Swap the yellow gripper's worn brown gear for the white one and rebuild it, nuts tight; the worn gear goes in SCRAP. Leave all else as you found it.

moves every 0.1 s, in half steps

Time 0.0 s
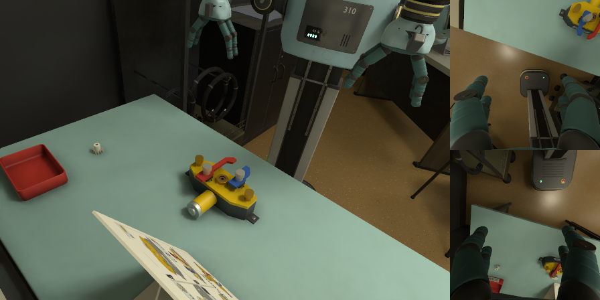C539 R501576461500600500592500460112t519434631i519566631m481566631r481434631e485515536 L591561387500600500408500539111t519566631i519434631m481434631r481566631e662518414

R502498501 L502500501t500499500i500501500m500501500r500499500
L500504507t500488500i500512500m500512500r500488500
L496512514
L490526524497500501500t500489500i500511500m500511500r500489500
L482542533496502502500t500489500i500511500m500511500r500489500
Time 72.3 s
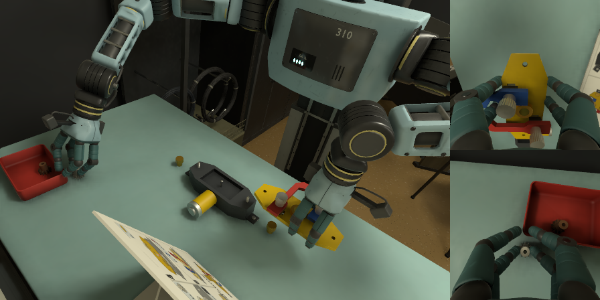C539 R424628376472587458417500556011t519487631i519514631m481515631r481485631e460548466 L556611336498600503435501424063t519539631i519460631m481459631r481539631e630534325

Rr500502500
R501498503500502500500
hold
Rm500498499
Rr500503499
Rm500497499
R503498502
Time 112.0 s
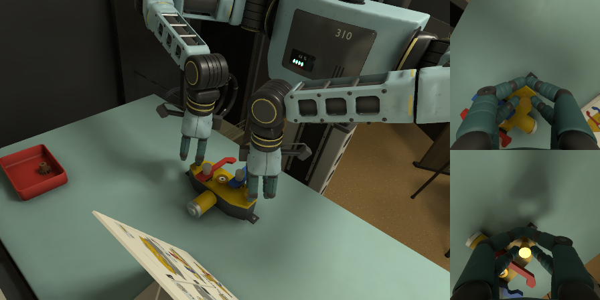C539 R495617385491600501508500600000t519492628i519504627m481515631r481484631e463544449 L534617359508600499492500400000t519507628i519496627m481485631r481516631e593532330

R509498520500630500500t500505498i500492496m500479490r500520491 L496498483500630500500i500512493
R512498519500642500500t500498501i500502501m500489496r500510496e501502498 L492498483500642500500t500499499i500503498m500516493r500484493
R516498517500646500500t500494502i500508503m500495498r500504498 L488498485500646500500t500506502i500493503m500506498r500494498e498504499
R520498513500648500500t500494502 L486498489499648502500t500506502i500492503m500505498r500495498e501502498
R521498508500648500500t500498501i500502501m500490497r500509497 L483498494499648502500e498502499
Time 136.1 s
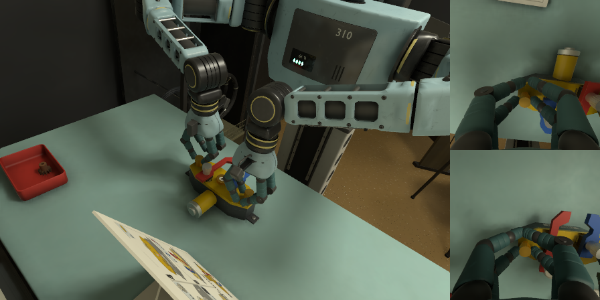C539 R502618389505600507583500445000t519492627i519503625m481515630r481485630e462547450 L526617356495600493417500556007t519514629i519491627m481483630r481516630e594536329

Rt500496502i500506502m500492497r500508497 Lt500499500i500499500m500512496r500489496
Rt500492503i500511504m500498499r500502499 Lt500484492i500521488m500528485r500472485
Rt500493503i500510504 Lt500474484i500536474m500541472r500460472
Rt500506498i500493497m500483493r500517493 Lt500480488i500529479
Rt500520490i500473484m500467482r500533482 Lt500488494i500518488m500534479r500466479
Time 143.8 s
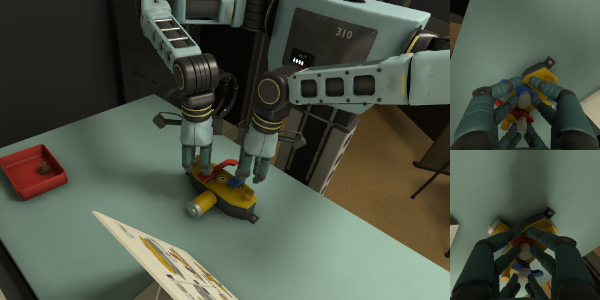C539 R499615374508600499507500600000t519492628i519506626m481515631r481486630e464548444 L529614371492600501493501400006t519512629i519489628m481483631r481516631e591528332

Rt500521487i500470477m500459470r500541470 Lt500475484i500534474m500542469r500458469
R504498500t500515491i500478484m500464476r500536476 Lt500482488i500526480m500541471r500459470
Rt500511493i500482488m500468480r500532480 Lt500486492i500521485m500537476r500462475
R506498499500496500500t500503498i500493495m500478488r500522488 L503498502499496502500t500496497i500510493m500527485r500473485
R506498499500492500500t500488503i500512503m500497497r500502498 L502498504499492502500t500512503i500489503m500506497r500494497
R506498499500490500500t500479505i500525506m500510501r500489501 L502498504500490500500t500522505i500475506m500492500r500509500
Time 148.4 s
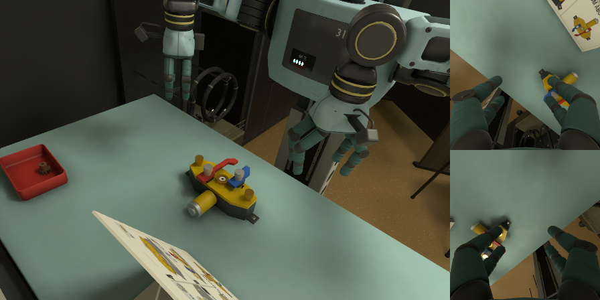C539 R483583407500600500492500600070t519457631i519543631m481543631r481457631e462539480 L553582348500600500400500492070t519543631i519457631m481457631r481543631e627525327

done
